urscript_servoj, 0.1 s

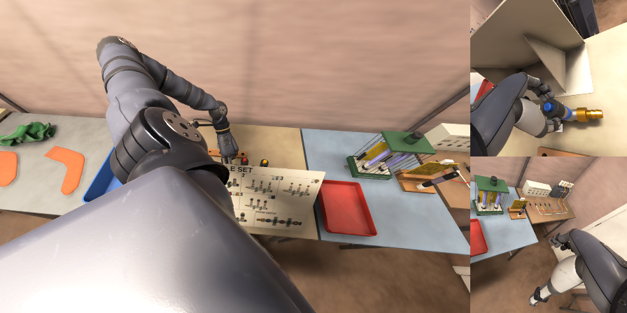R joints -2 119 20 113 104 -62 35, 476 -354 537, 0 0 -100, 100 0 0, 96, tips 15 -12 123, 21 106 124, 4 106 125, -13 107 122, -28 104 102. L joints 37 92 -82 108 123 -52 -113, 252 388 121, 0 0 -100, 23 97 0, 37, tips 15 -21 124, 24 -72 125, 6 -73 126, -9 -40 64, -22 -39 58. Torso joints 887. Base. Head 57 58. Camera 88 58 734, 29 44 -85, 83 -55 0
servoj([-0.0385, 2.0823, 0.3565, 1.9732, 1.8129, -1.0740, 0.6025]) # right
rq_move(0) # right
set_thumb([0.015, -0.012, 0.123]) # right
set_index([0.021, 0.106, 0.124]) # right
set_middle([0.004, 0.106, 0.125]) # right
set_ring([-0.013, 0.107, 0.122]) # right
set_little([-0.028, 0.104, 0.102]) # right
servoj([0.6514, 1.6003, -1.4380, 1.8933, 2.1413, -0.9080, -1.9680]) # left
rq_move(157) # left
set_thumb([0.015, -0.021, 0.124]) # left
set_index([0.024, -0.072, 0.125]) # left
set_middle([0.006, -0.073, 0.126]) # left
set_ring([-0.009, -0.040, 0.064]) # left
set_little([-0.022, -0.039, 0.058]) # left
set_torso([0.887])
set_base([0.000, 0.000, 0.0000])
set_head([0.9871, 1.0132])

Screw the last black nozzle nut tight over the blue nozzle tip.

servoj([0.6485, 1.7009, -1.5551, 1.9682, 2.3430, -0.5788, -1.8515]) # left
set_middle([0.006, -0.072, 0.126]) # left
set_ring([-0.009, -0.040, 0.066]) # left
set_little([-0.021, -0.039, 0.059]) # left
set_base([0.000, 0.000, -0.0004])
